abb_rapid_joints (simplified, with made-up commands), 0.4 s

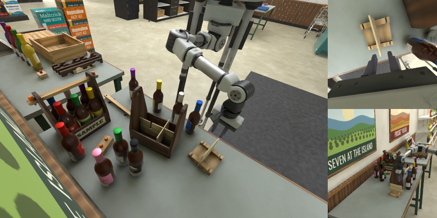R joints 36 100 -97 92 -80 83 85, 781 89 169, -1 0 -100, -50 -87 1, 30. Torso joints 673. Base. Camera 1233 -78 667, -71 -13 -69, -26 96 9
MoveAbsJ [36.5,99.7,-96.6,92.3,-80.3,83.4,84.6], v10, fine, tool0;
g_MoveTo 30.1;
Set_torso [673.0];
Set_base [0.0,0.0,0.0];

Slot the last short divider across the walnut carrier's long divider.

MoveAbsJ [34.1,97.1,-99.3,90.4,-83.2,80.6,85.0], v100, fine, tool0;
